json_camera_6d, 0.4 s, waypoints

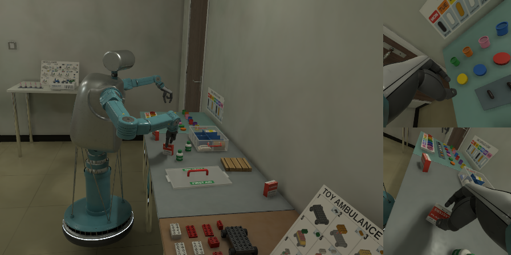R -133 96 1782, -26 90 36, 34 -26 90, 24, tips 15 19 124, 15 74 126, 6 43 74. L -209 -227 2642, -6 95 30, -91 7 -41, 12, tips 15 -28 124, 15 -66 126, 6 -43 74. Base. Camera 1482, 7 -95 -30
{"right": {"position": [-0.133, 0.096, 1.782], "rotation": [-0.904, -0.359, 0.233, 0.337, -0.262, 0.904], "gripper": 0.024, "thumb": [0.015, 0.019, 0.124], "index": [0.015, 0.074, 0.126], "middle": [0.006, 0.043, 0.074]}, "left": {"position": [-0.209, -0.227, 2.642], "rotation": [0.409, 0.296, -0.863, -0.911, 0.071, -0.407], "gripper": 0.012, "thumb": [0.015, -0.028, 0.124], "index": [0.015, -0.066, 0.126], "middle": [0.006, -0.043, 0.074]}, "base": [0.000, 0.000, 0.000]}

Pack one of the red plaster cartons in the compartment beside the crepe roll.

{"right": {"position": [-0.133, 0.095, 1.782], "rotation": [-0.904, -0.359, 0.234, 0.338, -0.262, 0.904], "gripper": 0.009, "thumb": [0.015, 0.030, 0.124], "index": [0.015, 0.064, 0.125], "middle": [0.006, 0.044, 0.074]}, "left": {"position": [-0.209, -0.227, 2.642], "rotation": [0.409, 0.296, -0.863, -0.911, 0.071, -0.407], "gripper": 0.012, "thumb": [0.015, -0.027, 0.124], "index": [0.015, -0.066, 0.126], "middle": [0.006, -0.043, 0.074]}, "base": [0.000, 0.000, 0.000]}
